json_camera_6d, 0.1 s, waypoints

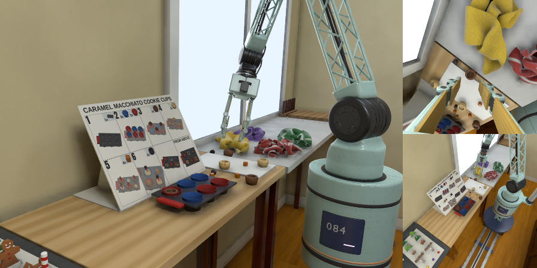R 129 0 1417, -23 96 -14, 97 23 -2, 55. Base. Camera 397, 2 -98 -21
{"arm": {"position": [0.129, 0.000, 1.417], "rotation": [-0.016, 0.136, 0.991, 0.973, 0.230, -0.016], "gripper": 0.055}, "base": [0.000, 0.000, 0.000]}

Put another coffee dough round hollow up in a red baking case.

{"arm": {"position": [0.120, 0.037, 1.425], "rotation": [-0.005, 0.081, 0.997, 0.980, 0.197, -0.011], "gripper": 0.055}, "base": [0.000, 0.000, 0.000]}
